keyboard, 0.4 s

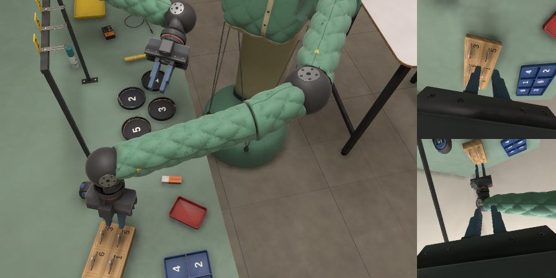R -108 682 597, -26 31 -92, 97 5 -25, 20. L -210 883 306, -5 96 -26, 98 0 -18, 24. Camera 1853, 3 84 54, 100 -4 0

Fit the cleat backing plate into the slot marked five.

L> d1 r19 w3
